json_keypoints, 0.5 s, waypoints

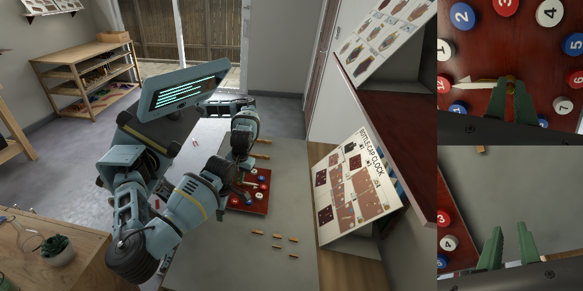R 401 -275 953, -1 -1 -100, -2 -100 1, 21. L 430 -61 924, -1 1 -100, -96 27 1, 12. Base. Camera 526 -755 1606, -21 78 -59, 97 24 -3
{"right": {"points": [402.2, -273.2, 1072.8, 401.8, -254.1, 952.6, 400.8, -295.0, 953.1]}, "left": {"points": [430.3, -62.0, 1044.0, 414.2, -56.5, 924.1, 444.9, -65.2, 923.9]}, "base": [0.0, 0.0, 0.000]}

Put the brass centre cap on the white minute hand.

{"right": {"points": [402.0, -273.1, 1072.9, 401.5, -254.0, 952.7, 400.5, -294.9, 953.2]}, "left": {"points": [430.1, -62.0, 1043.6, 408.2, -54.9, 923.8, 450.5, -66.9, 923.4]}, "base": [0.0, -0.1, 0.000]}
